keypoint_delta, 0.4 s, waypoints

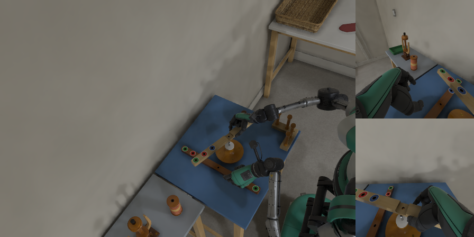R 92 1262 823, -48 81 -34, -58 0 81, 16, tips 15 24 124, 15 66 125, 7 45 63, -10 43 56, -22 41 51. L 53 1212 583, -32 81 49, 84 0 55, 28, tips 15 -17 124, 15 -77 126, 6 -43 74, -10 -40 66, -22 -39 60. Base. Camera 1401, -12 80 59, 99 15 0

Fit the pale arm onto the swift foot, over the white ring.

R479508511520499486529499453t501514497i502487497m500500500r500499500l501499501 L500500500496500497504500502t500500500i500500500m500500500r500500500l501500501 B500500500
